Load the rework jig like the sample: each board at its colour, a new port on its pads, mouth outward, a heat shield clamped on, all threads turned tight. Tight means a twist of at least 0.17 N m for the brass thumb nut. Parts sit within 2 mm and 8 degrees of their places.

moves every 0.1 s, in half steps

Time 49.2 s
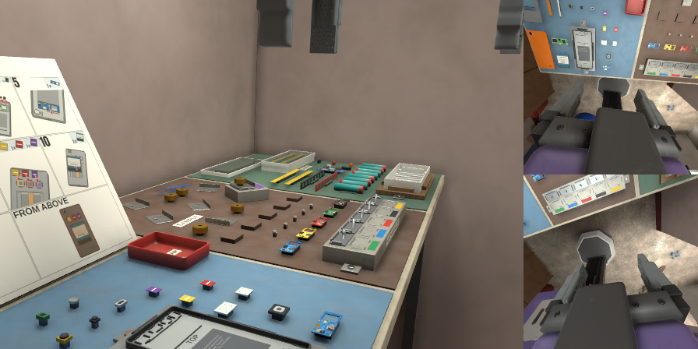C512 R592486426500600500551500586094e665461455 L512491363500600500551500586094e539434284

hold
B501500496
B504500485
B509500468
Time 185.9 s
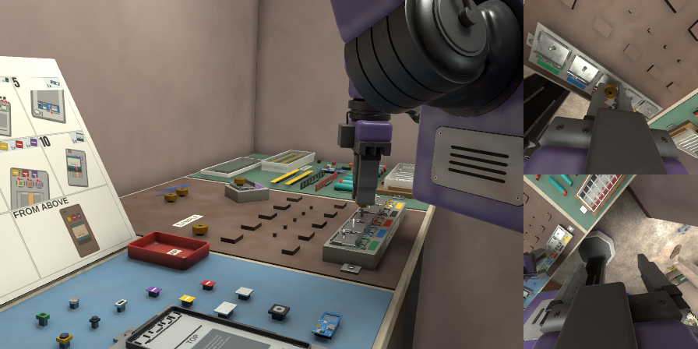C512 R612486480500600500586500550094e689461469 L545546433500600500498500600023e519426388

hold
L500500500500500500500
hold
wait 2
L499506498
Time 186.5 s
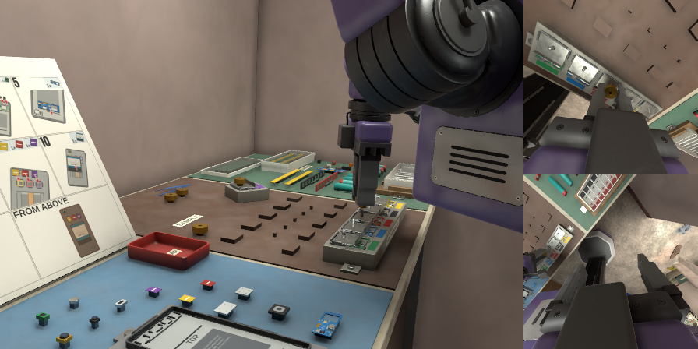C512 R612486480500600500586500550094e689461469 L545546433500600500498500600023e519426388

L499512498
L499516498
L499518498
L500514500
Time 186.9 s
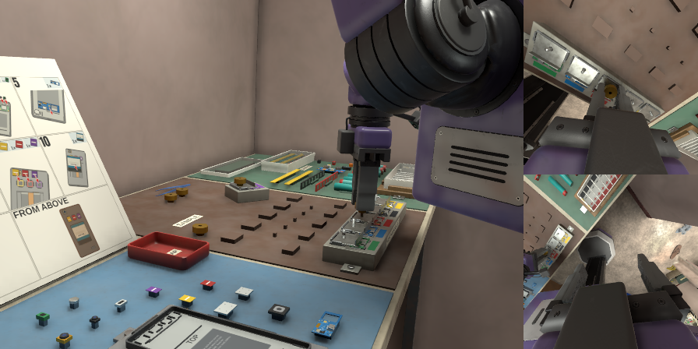C512 R612486480500600500586500550094e689461469 L545549433500600500498500600023e520426389

L500510500
L500506500
hold
hold
hold
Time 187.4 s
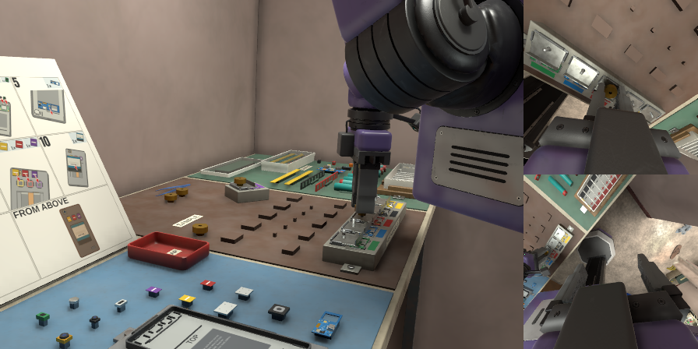C512 R612486480500600500586500550094e689461469 L545550433500600500498500600023e520427391

L499502498500548500500e467514505
L499502498500598500500
L499502498500640500500e411538509
L500502500500656500500
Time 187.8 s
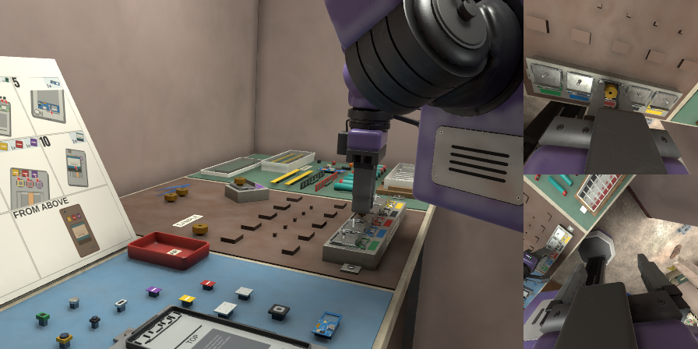C512 R612486480500600500586500550094e689461469 L545550433500600500546500589023e513429391

L500500500500662500500e402556509
L500500500500664500500
L500500500500664500500e411566505
L500500500500664500500
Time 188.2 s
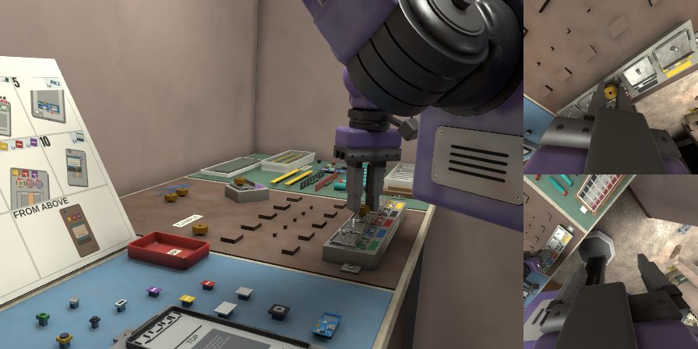C512 R612486480500600500586500550094e689461469 L545550433500600500598500520023e499438392

L500500500500664500500e426570504
L500500500500664500500
L500500500500662500500e441568503
L500500500500662500500
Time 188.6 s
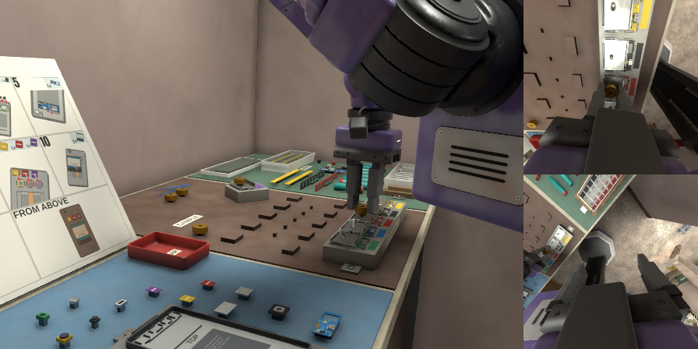C512 R612486480500600500586500550094e689461469 L545550433500600500577500436023e488448393

L499500498500662500500e451566500
L499500498500662500500
L499500498500662500500e462564499
L499500498500662500500
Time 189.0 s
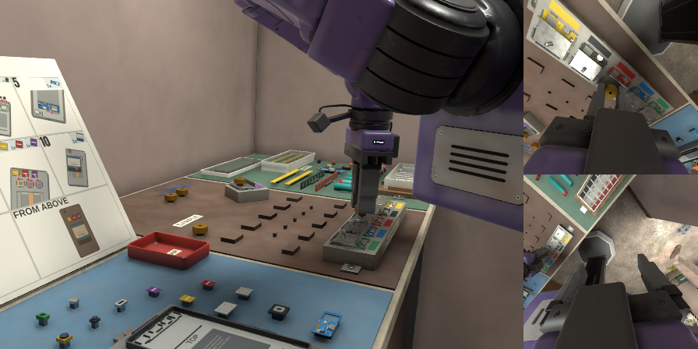C512 R612486480500600500586500550094e689461469 L545550433500600500499500400023e481458393

L499500498502664499500e469560496
L499500498502664499500
L499500498502664499500e476558496
L499500498502662499500
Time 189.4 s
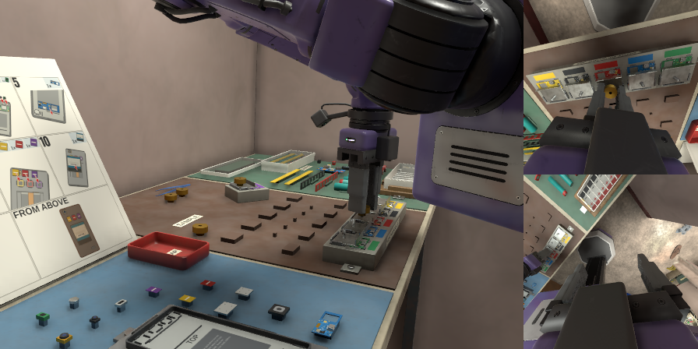C512 R612486480500600500586500550094e689461469 L545550433500600500421500439023e477467393

L499500498502662499500e479556495
L499500498502662499500
L499500498500662500500e486558498
L499500498500654500500
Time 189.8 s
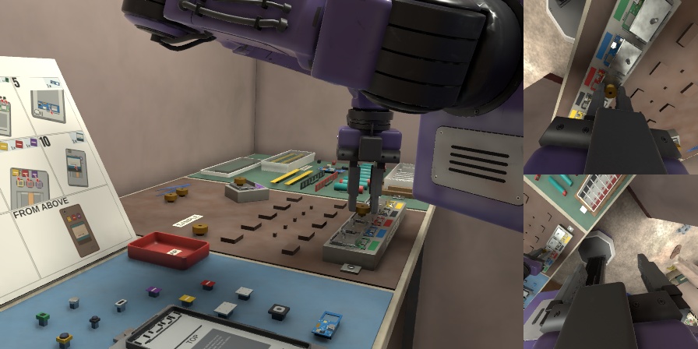C512 R612486480500600500586500550094e689461469 L545550433500600500403500522023e474475393

L499500498500614500500
L499500498500566500500
hold
hold
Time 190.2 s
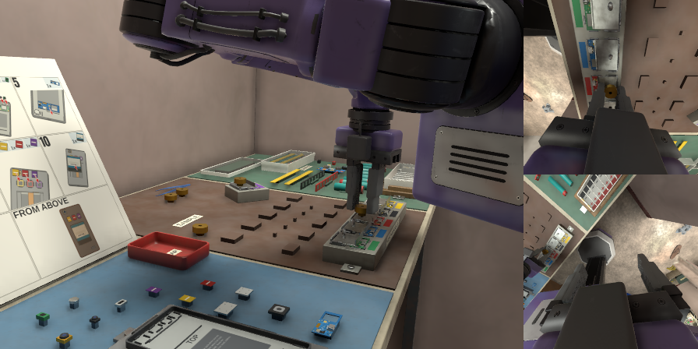C512 R612486480500600500586500550094e689461469 L545550433500600500418500558023e473480392

hold
hold
L499500498500500500513
hold
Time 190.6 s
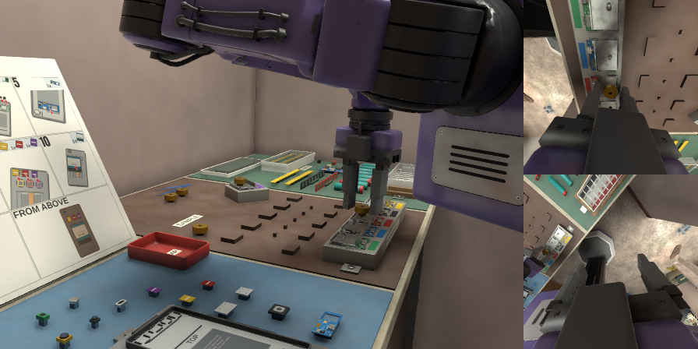C512 R612486480500600500586500550094e689461469 L545550432500600500419500559036e473480392

hold
hold
L501498502500472500500
L501496502500426500500e503480501
